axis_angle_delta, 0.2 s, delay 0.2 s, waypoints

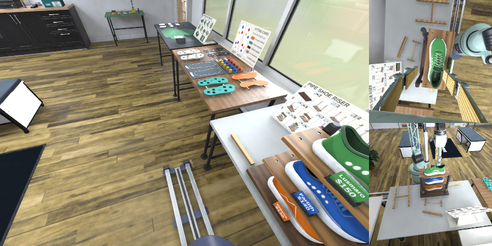R 477 -45 539, 0 0 -100, -81 58 0, 90. Base. Head 37 48. Camera 42 258 731, 53 41 -74, 61 -80 0

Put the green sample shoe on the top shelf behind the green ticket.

position: 3.7 -0.3 2.3; rotation: -0.93 -0.16 -0.32 0.5; gripper: 13.0
base: 0.0 -0.1 0.0
head: -1.0 0.1
